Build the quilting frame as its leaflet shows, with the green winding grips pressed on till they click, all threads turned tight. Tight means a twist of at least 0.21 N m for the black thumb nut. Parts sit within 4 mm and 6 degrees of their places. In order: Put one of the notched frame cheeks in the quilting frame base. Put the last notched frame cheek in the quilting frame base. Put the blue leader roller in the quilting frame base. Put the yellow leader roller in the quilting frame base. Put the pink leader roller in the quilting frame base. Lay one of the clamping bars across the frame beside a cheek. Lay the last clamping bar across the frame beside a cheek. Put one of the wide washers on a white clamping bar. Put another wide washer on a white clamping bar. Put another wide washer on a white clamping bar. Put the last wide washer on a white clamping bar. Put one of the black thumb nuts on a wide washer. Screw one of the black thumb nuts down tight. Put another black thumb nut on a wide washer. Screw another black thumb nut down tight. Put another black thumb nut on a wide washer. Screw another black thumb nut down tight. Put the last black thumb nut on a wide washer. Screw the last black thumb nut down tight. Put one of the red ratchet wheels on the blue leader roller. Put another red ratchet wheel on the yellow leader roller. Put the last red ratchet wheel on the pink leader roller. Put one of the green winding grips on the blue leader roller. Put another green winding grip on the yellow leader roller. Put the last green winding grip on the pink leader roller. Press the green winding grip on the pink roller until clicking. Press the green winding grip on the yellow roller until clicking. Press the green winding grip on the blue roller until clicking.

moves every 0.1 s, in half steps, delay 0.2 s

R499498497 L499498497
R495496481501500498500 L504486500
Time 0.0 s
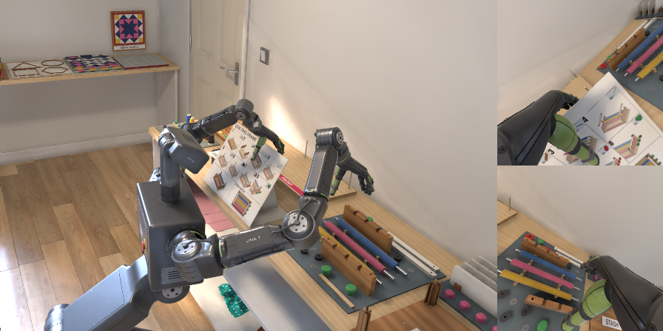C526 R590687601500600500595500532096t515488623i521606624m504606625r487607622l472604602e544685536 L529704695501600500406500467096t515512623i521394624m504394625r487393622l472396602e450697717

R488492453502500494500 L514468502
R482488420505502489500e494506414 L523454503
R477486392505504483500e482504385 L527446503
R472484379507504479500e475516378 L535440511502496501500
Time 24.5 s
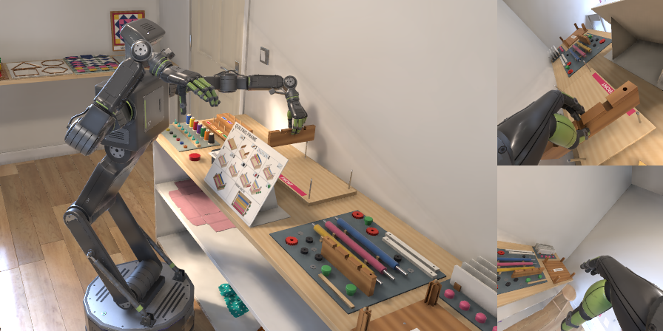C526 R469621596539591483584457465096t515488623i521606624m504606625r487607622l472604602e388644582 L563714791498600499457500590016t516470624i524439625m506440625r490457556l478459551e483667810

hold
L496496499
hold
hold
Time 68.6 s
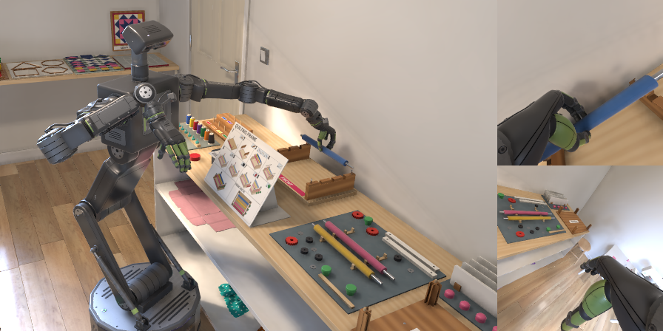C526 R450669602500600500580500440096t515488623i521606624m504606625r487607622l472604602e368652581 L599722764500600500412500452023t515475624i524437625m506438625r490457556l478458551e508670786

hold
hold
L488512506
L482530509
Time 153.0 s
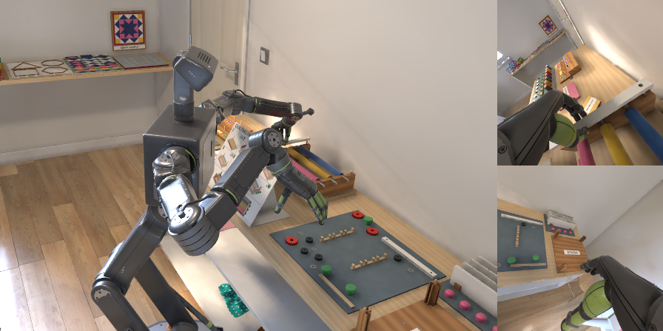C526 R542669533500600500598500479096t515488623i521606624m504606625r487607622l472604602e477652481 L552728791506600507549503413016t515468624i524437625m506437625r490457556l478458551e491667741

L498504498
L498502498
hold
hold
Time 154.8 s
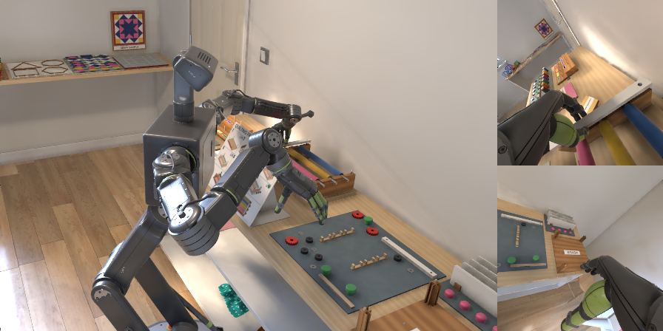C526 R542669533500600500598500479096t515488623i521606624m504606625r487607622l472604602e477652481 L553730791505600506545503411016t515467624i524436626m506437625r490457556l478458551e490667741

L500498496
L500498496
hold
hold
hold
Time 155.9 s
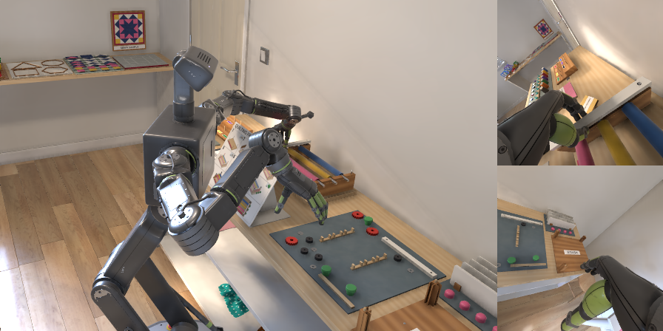C526 R542669533500600500598500479096t515488623i521606624m504606625r487607622l472604602e477652481 L553731791506600506545503411016t515467624i524436625m506437625r490457556l478458551e490667741

L498506498
L498504498500500500500
L498506498
L498506498
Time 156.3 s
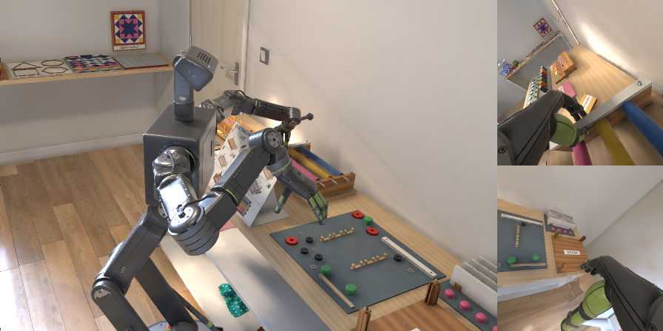C526 R542669533500600500598500479096t515488623i521606624m504606625r487607622l472604602e477652481 L553733791506600506545503411016t515467624i524436625m506437625r490457556l478458551e491667741

hold
L498498500
hold
L498498498
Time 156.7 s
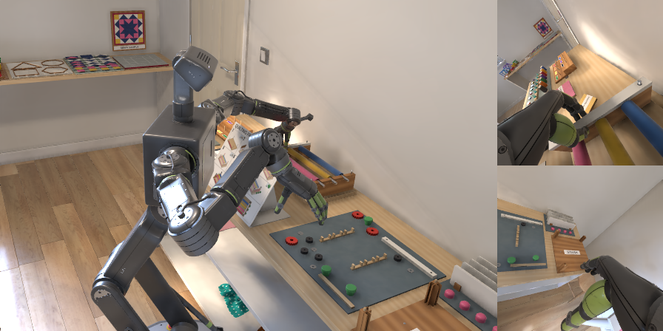C526 R542669533500600500598500479096t515488623i521606624m504606625r487607622l472604602e477652481 L553734791506600506545503411016t516467624i524436625m506437625r490457556l478458551e491667741

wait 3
Lt500494498i500504499m500504499
Lt500498500i500501500m500501500
Lt500501500i500499500m500499500
Lt500503500i500496500m500496500
Lt500506500i500494500m500494500
Lt500508500i500494500m500494500r500501502l500501501
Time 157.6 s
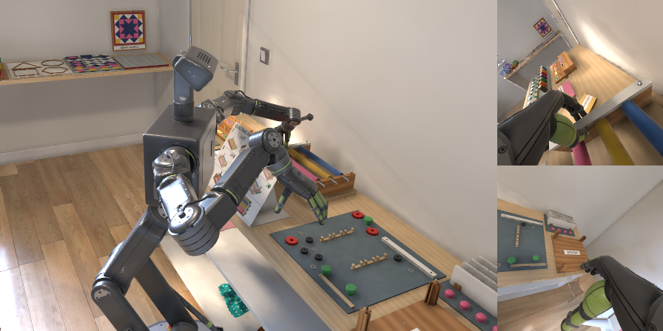C526 R542669533500600500598500479096t515488623i521606624m504606625r487607622l472604602e477652481 L553734791506600506545503411018t516469625i524435625m506436625r490457556l478458551e491667741

Lt500505500i500498500m500497500r500502506l501502505
Lr500502505l501503505
Lm500501500r500501507l501502506
Lr500501505l500500503
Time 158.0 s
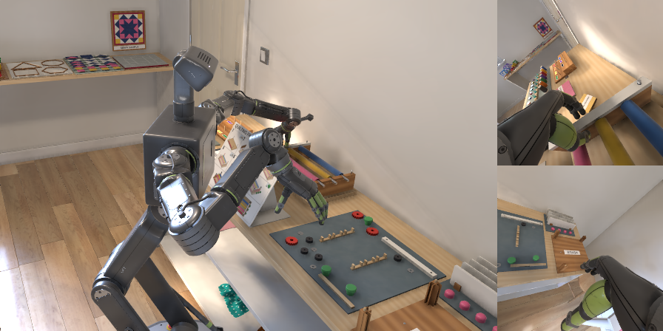C526 R542669533500600500598500479096t515488623i521606624m504606625r487607622l472604602e477652481 L553734791506600506545503411031t515476625i524430625m506430625r490458558l478459552e491667741

Ll500500503
hold
Lr500500501
L498492498t500502500i500498500m500498500l500500501
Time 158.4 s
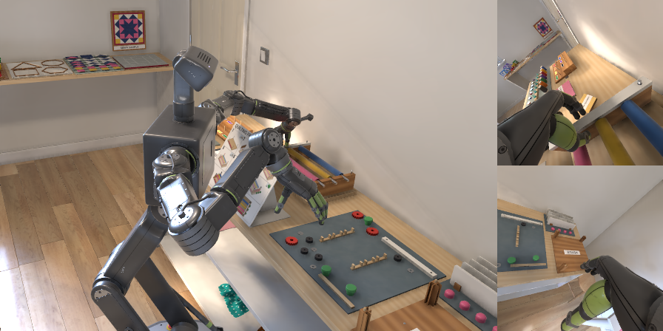C526 R542669533500600500598500479096t515488623i521606624m504606625r487607622l472604602e477652481 L553734791506600506545503411030t515476625i524431625m506431625r490460565l479461558e491667741

L496474496
L498454494
L505444482
L519444465
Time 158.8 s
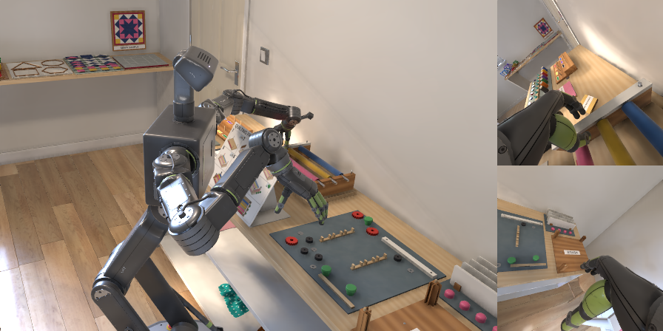C526 R542669533500600500598500479096t515488623i521606624m504606625r487607622l472604602e477652481 L553729790506600506545503411033t515477625i524429625m506429625r490460566l479461559e490665741

L537456438
L552468416
L558472409
L554472416
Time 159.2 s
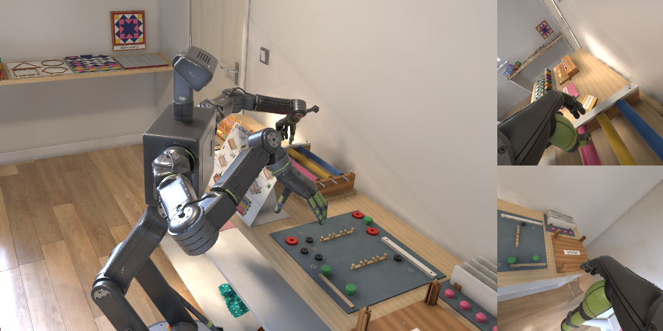C526 R542669533500600500598500479096t515488623i521606624m504606625r487607622l472604602e477652481 L560720778506600506545503411034t515478625i524429625m506429625r490460566l479461559e493666740

L541476434
L526484455
L511492478
hold
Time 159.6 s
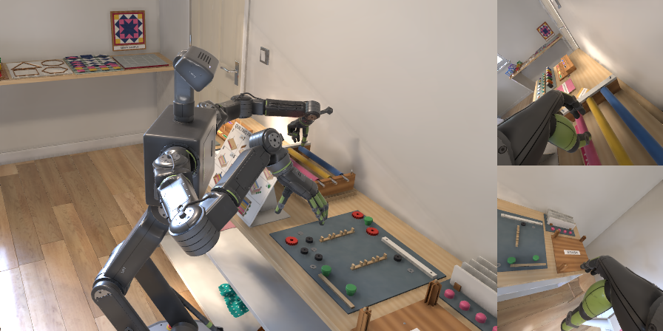C526 R542669533500600500598500479096t515488623i521606624m504606625r487607622l472604602e477652481 L570716764506600506545503411034t515478625i524429625m506429625r490460566l479461559e502670736

hold
hold
L498498498 B501499500
B504495500
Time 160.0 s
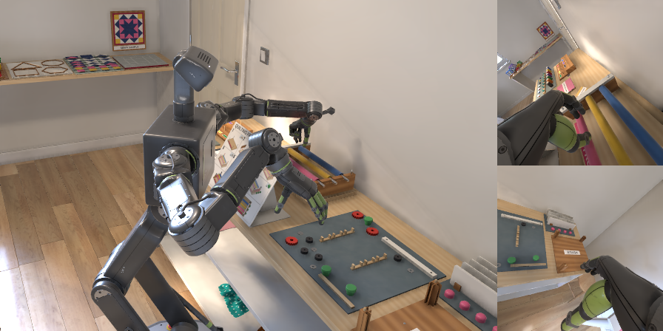C526 R542669533500600500598500479096t515488623i521606624m504606625r487607622l472604602e477652481 L570716764506600506545503411034t515478625i524429625m506429625r490460566l479461559e502670736

B509487500
B516478500
B523470500
B528463500
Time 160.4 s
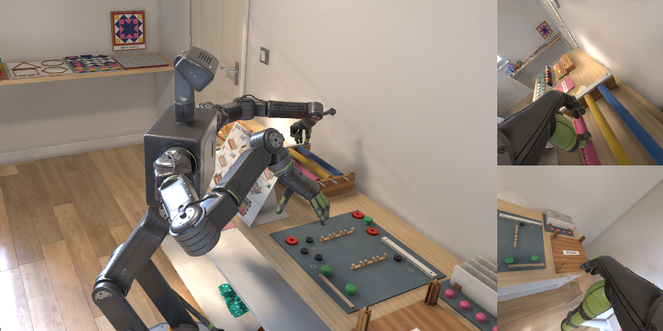C526 R545669529501600499598499479096t515488623i521606624m504606625r487607622l472604602e479652475 L573716759506600505545502411034t515478625i524429625m506429625r490460566l479461559e506670730

B532457500
B536452501
B539449501
B540447500
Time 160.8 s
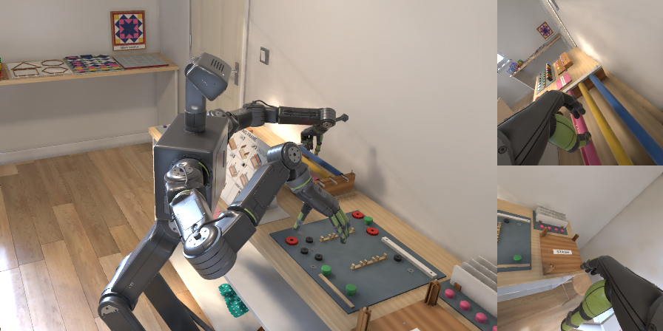C526 R556669508500600500598500479096t515488623i521606624m504606625r487607622l472604602e491652455 L584716738506600506545503411034t515478625i524429625m506429625r490460566l479461559e517670711

B540446500
B539447500
B537450501
B535454500
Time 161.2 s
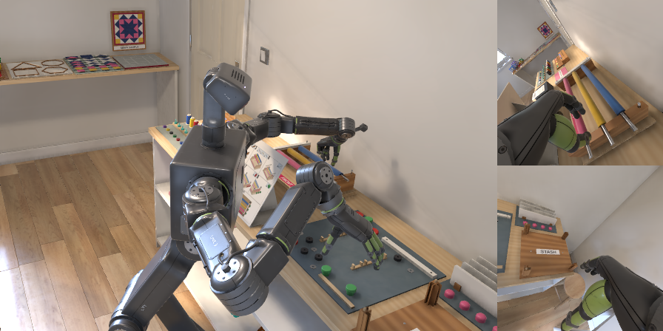C526 R571670482500600500598500479096t515488623i521606624m504606625r487607622l472604602e506652430 L599716713506600506545503411034t515478625i524429625m506429625r490460566l479461559e531670685

B531459500
B526465500
B521472501
B515480500
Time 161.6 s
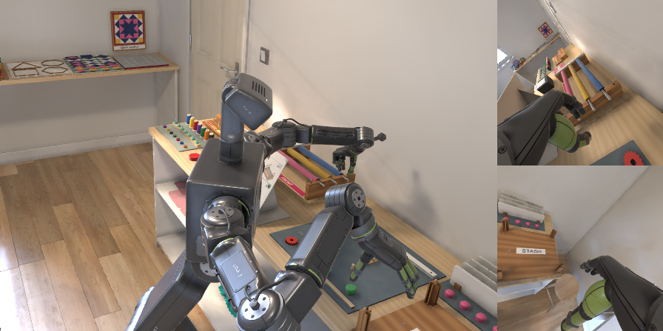C526 R583670462500600500598500479096t515488623i521606624m504606625r487607622l472604602e517652410 L610715693506600506545503411034t515478625i524429625m506429625r490460566l479461559e542670666

B509488500
hold
hold
hold
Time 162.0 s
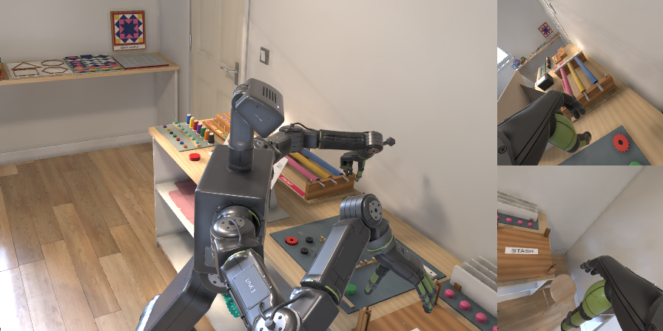C526 R586670455500600500598500479096t515488623i521606624m504606625r487607622l472604602e521652404 L614715686506600506545503411034t515478625i524429625m506429625r490460566l479461559e545670659

hold
hold
hold
hold
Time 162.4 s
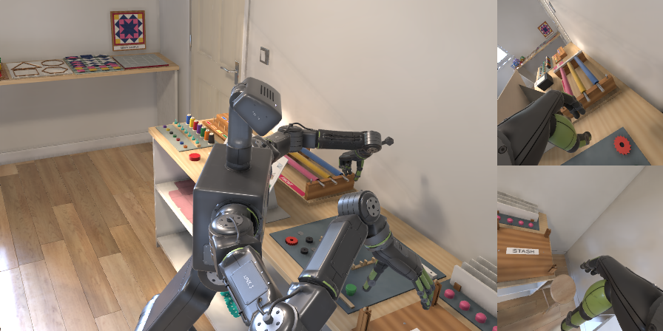C526 R586669457500600500598500479096t515488623i521606624m504606625r487607622l472604602e521652404 L613716688506600506545503411034t515478625i524429625m506429625r490460566l479461559e546670659

hold
hold
hold
L509506480500512500500
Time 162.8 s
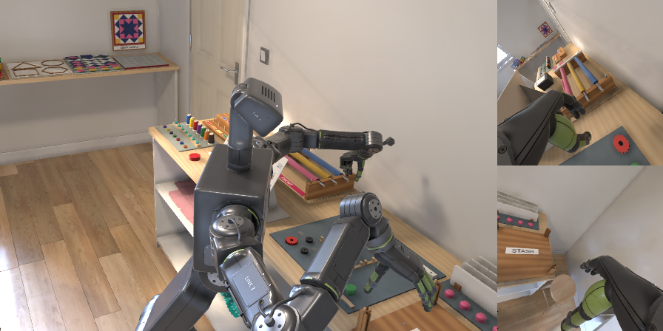C526 R586669456500600500598500479096t515488623i521606624m504606625r487607622l472604602e521652404 L613716687506600506545503411034t515478625i524429625m506429625r490460566l479461559e546670659

L524518457500526502500
L536530439500540502500
L543540426500552502500
L549544416500560504500
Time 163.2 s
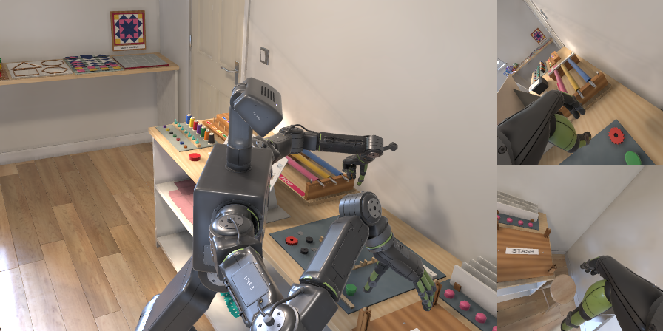C526 R586669456500600500598500479096t515488623i521606624m504606625r487607622l472604602e521652404 L618720680506600505529503404034t515478625i524429625m506429625r490460566l479461559e547672659

L551544412498564504500
L553542412498564502500
L555542412500562502500
L554540410500562502500
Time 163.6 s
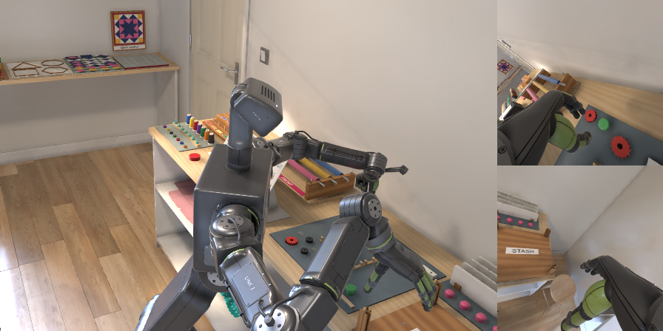C526 R586669456500600500598500479096t515488623i521606624m504606625r487607622l472604602e521652404 L630730661504600502482503402034t515478625i524429625m506429625r490460566l479461559e550676656

L554536408498562502500e527516477
L554534408498562502500
L554534410498560502500
L551536414500556502500
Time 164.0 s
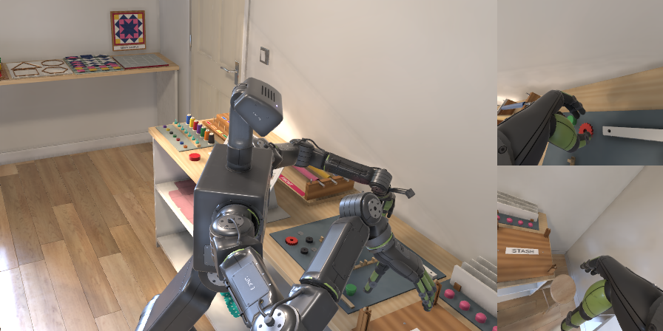C526 R586669456500600500598500479096t515488623i521606624m504606625r487607622l472604602e521652404 L643739641502600501440502420034t515478625i524429625m506429625r490460566l479461559e556681650

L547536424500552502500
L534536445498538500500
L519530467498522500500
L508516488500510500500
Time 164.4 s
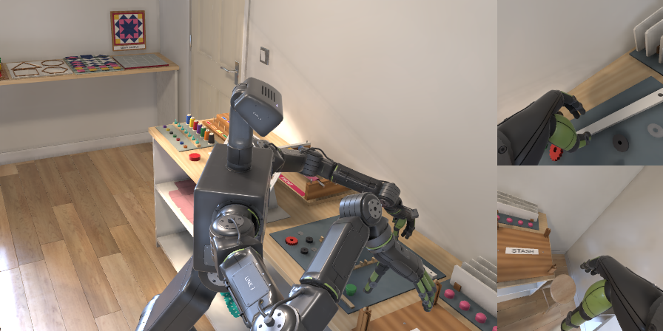C526 R586669456500600500598500479096t515488623i521606624m504606625r487607622l472604602e521652404 L652746626500600501416500446034t515478625i524429625m506429625r490460566l479461559e561685645

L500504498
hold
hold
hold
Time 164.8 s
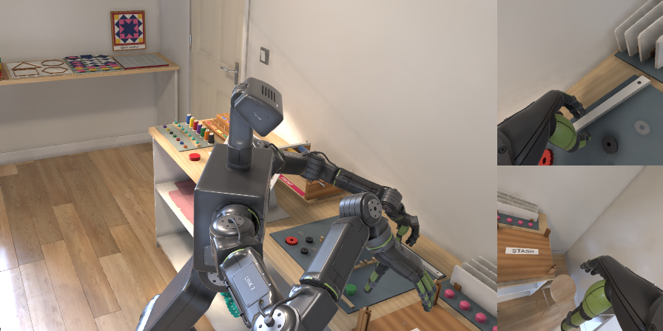C526 R586669456500600500598500479096t515488623i521606624m504606625r487607622l472604602e521652404 L654750623500600500412500452034t515478625i524429625m506429625r490460566l479461559e563687642

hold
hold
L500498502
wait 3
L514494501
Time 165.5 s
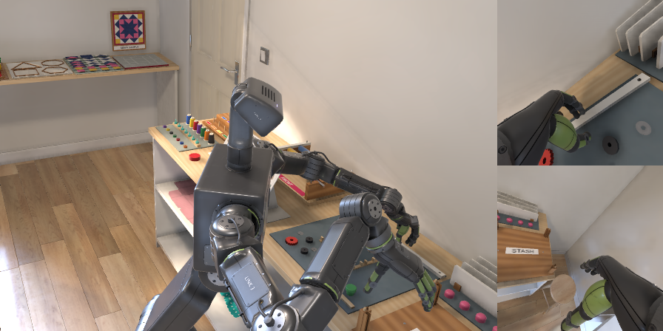C526 R586669456500600500598500479096t515488623i521606624m504606625r487607622l472604602e521652404 L654750624500600500412500452034t515478625i524429625m506429625r490460566l479461559e563687642

L528490505
L532494505
L526502503500498498500
L514502499
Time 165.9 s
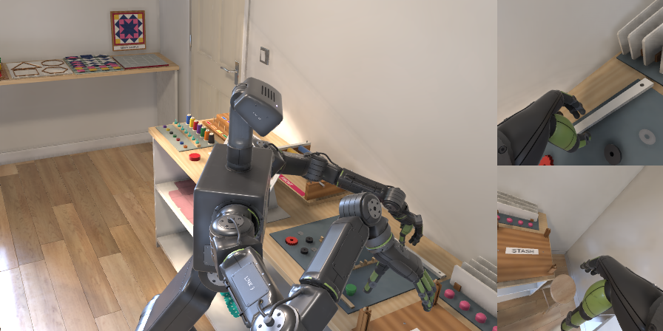C526 R586669456500600500598500479096t515488623i521606624m504606625r487607622l472604602e521652404 L659749625500600500412500452034t515478625i524429625m506429625r490460566l479461559e566687638

hold
hold
L496498502
hold
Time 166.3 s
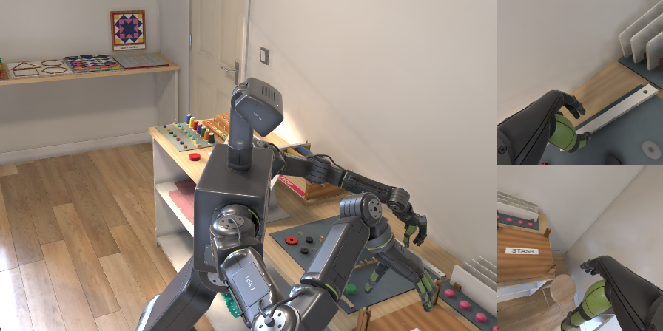C526 R586669456500600500598500479096t515488623i521606624m504606625r487607622l472604602e521652404 L661750624500600500413500451034t515478625i524429625m506429625r490460566l479461559e567687637

hold
L498500500
L498504498
L496508498
L496510500500502500500
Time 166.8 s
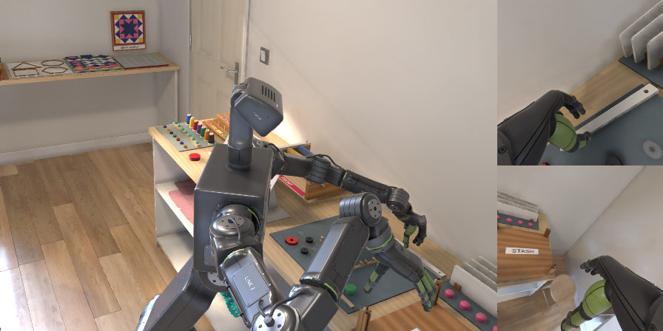C526 R586669456500600500598500479096t515488623i521606624m504606625r487607622l472604602e521652404 L661750625500600500413500451034t515478625i524429625m506429625r490460566l479461559e567688637

L496510502
L496508500
L498508500
L498508500
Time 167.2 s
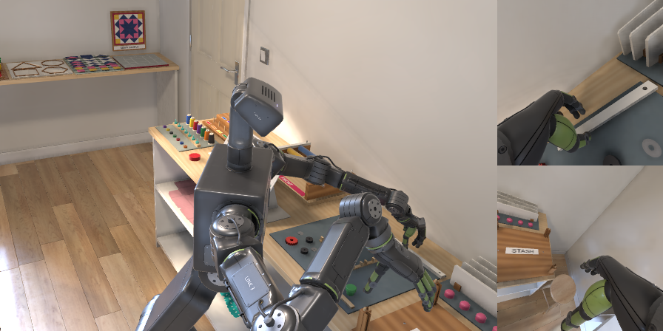C526 R586669456500600500598500479096t515488623i521606624m504606625r487607622l472604602e521652404 L661752625500600500412500452034t515478625i524429625m506429625r490460566l479461559e567688636

L498508500
L498508500
L498508500e506498496
L498506498
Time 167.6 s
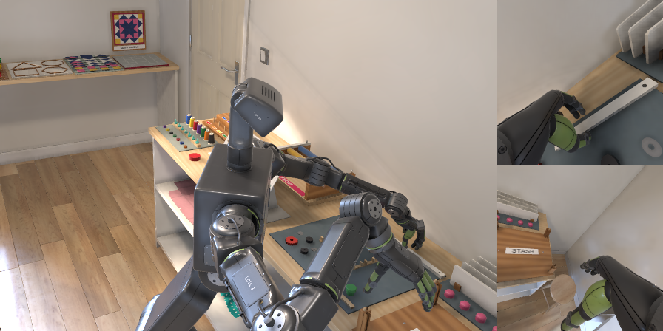C526 R586669456500600500598500479096t515488623i521606624m504606625r487607622l472604602e521652404 L661755625500600500412500452034t515478625i524429625m506429625r490460566l479461559e567690635

L498504500
L498508500
L498508500
L496498500
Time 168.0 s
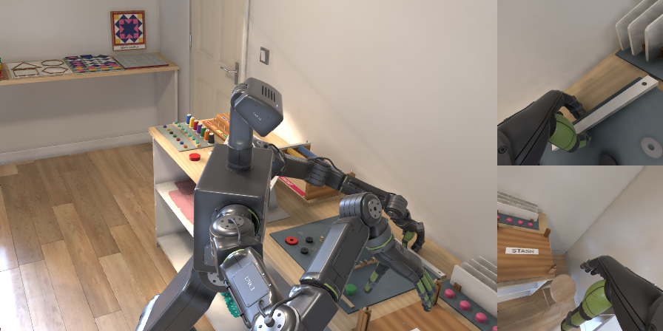C526 R586669456500600500598500479096t515488623i521606624m504606625r487607622l472604602e521652404 L661757625500600500412500452034t515478625i524429625m506429625r490460566l479461559e568689635

hold
hold
hold
hold
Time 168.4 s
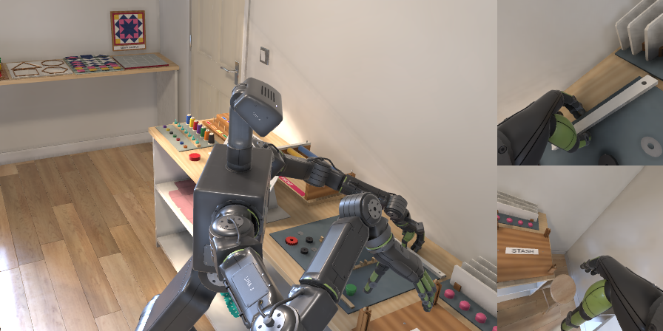C526 R586669456500600500598500479096t515488623i521606624m504606625r487607622l472604602e521652404 L661757625500600500412500452034t515478625i524429625m506429625r490460566l479461559e568689635

hold
Lt500494500i500505500m500505500
hold
Lt500494500i500505500m500505500
L500498500t500494500i500505500m500505500
Lt500494499i500505500m500505500
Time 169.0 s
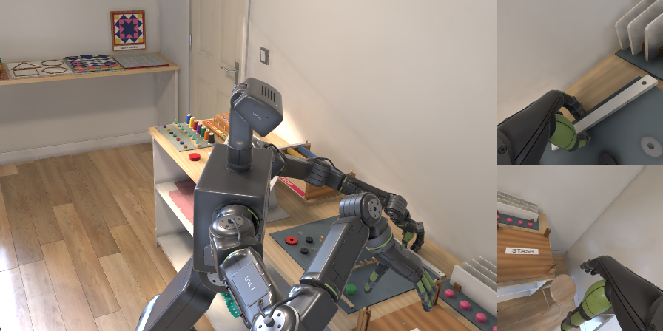C526 R586669456500600500598500479096t515488623i521606624m504606625r487607622l472604602e521652404 L661756625500600500412500452026t515474625i524433625m506433625r490460566l479461559e567689635

Lt500494499i500505500m500505500
Lt500494499i500505500m500505500
Lt500499500i500501500m500501500
Lt500495499i499502499m500502499r500500499
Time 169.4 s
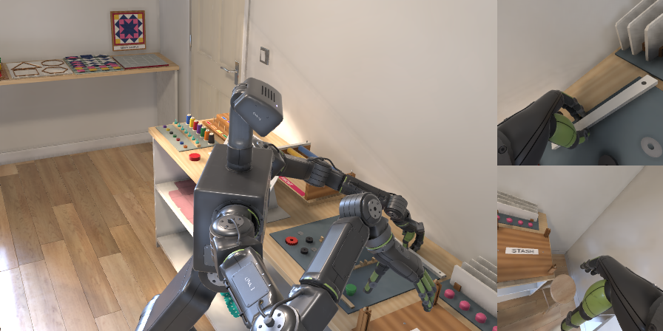C526 R586669456500600500598500479096t515488623i521606624m504606625r487607622l472604602e521652404 L661756625500600500412500452018t515471625i524438626m506438625r490460566l479461559e568689635

Lt501490497i499504498m500504498r500500497l500500497
Lt501488496l501500497
Lt501488497i499506499m499506498r500500497
Lr500500497l501499498
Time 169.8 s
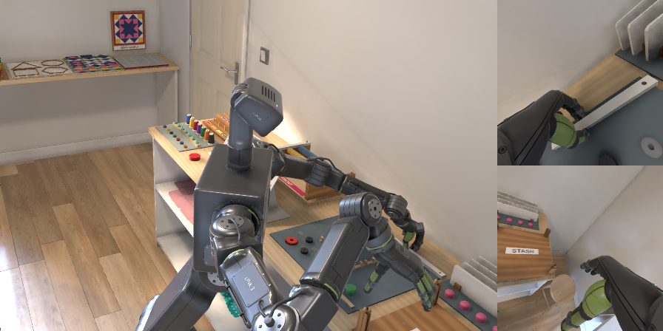C526 R586669456500600500598500479096t515488623i521606624m504606625r487607622l472604602e521652404 L661757625500600500412500452016t515470624i524439625m507439625r490460564l478461558e568689635

Ll500500498
Lr500500497l500500498
L498488500r500500497l500500498
L498464500
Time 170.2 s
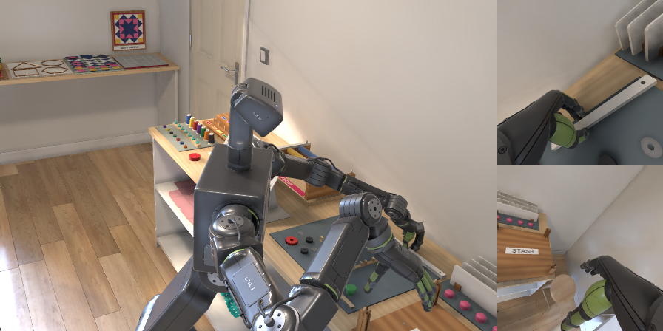C526 R586669456500600500598500479096t515488623i521606624m504606625r487607622l472604602e521652404 L661756625500600500412500452016t515470624i524439626m506439625r491460561l479460555e568689635

L494444506498498500500r499499497l500499498
L483438521500494500500
L468446543500482500500
L447464572500458500500r500499499l500499499
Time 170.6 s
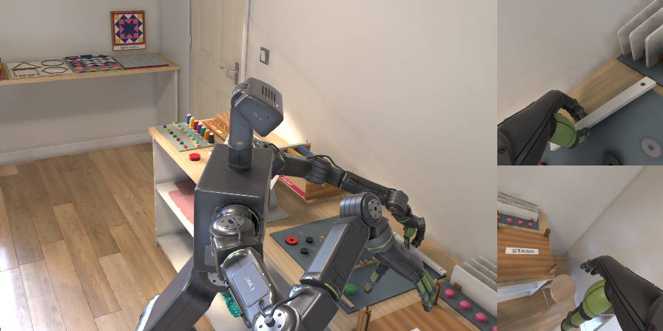C526 R586669456500600500598500479096t515488623i521606624m504606625r487607622l472604602e521652404 L660749626500600500413500451016t515470624i524439626m506439625r490459558l479460553e566686639

L432480593500440502500
L428486599500434502500
L428484601500434502500i499506498r500498499e467480533
L428482601500436500500e469478531
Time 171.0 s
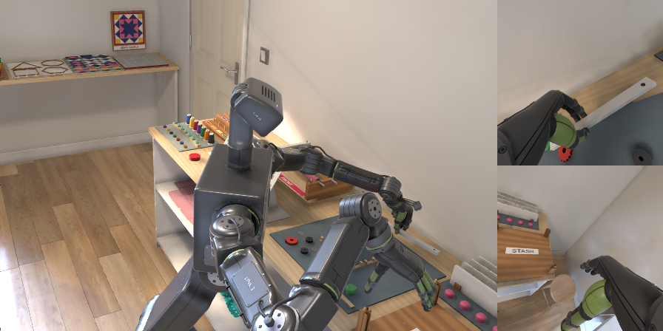C526 R586669456500600500598500479096t515488623i521606624m504606625r487607622l472604602e521652404 L648742642500600500434500425016t515470624i524439626m506439626r490458557l478458551e558682648

L426480601500438500500e469478529
L426480599500440502500
L428476599500442502500
L428472599500444502500
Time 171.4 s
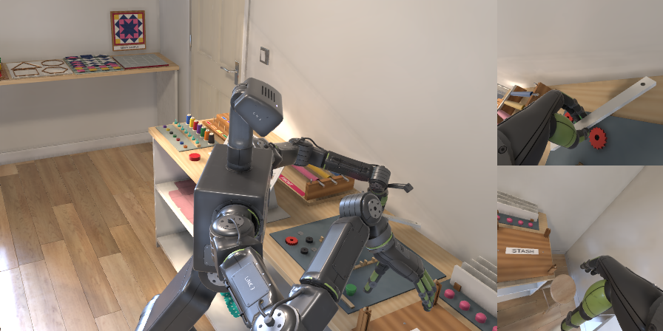C526 R586669456500600500598500479096t515488623i521606624m504606625r487607622l472604602e521652404 L633738663501600500476500403016t515470624i523439626m506439625r490457556l478458551e551677655

L428470599500446502500
L428468597500450502500
L428466597502452500500
L430466597502456500500
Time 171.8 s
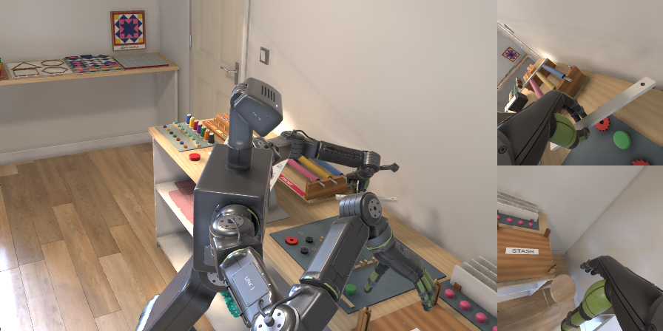C526 R586669456500600500598500479096t515488623i521606624m504606625r487607622l472604602e521652404 L617733685500600499517499401016t515470624i523439626m506439625r490457556l478458551e544673659

L430466595500464500500
L432466593500476502500
L439474582502488502500
L454490562502496500500
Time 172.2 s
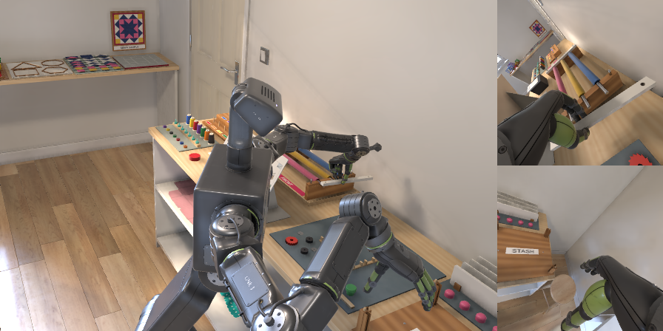C526 R586669457500600500598500479096t515488623i521606624m504606625r487607622l472604602e521652404 L602726706500600499546499411016t515470624i523439626m506439625r490457556l478458551e539669662

L469500537t500489497m500505498
L487500515
hold
hold
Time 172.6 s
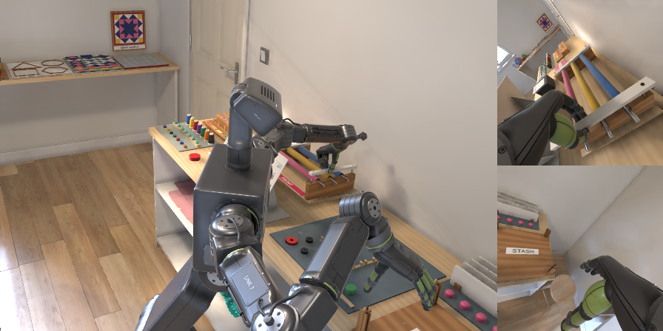C526 R586669457500600500598500479096t515488623i521606624m504606625r487607622l472604602e521652404 L593725718500600499549500413016t515470624i523439626m506439625r490457556l478458551e536667664

L498496498
hold
hold
L496496496
hold
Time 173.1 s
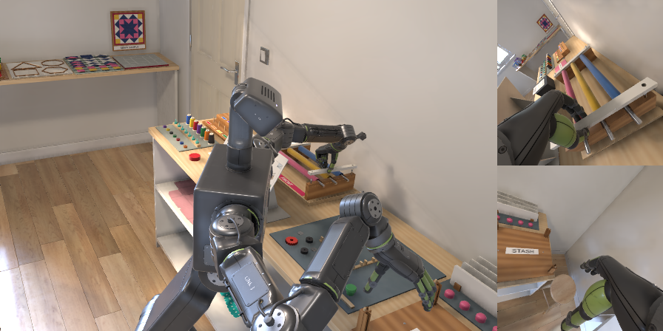C526 R586669457500600500598500479096t515488623i521606624m504606625r487607622l472604602e521652404 L593725718500600500548500412016t515470624i523439626m506439625r490457556l478458551e536667664

hold
hold
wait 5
L498502494504500498500
L496508492506500496500
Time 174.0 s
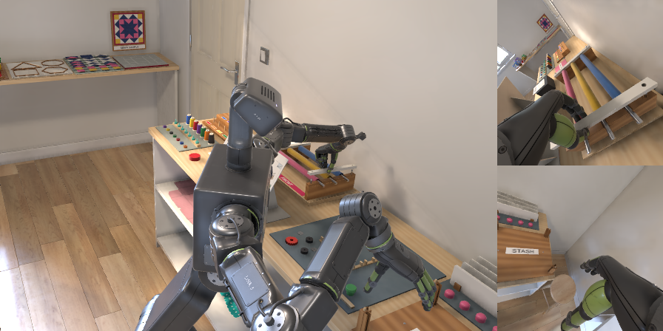C526 R586669457500600500598500479096t515488623i521606624m504606625r487607622l472604602e521652404 L593725718500600500548500412016t515470624i523439626m506439625r490457556l478458551e536667664

L494510490508500496500
L494508490506500496500
L496504494504500496500
hold
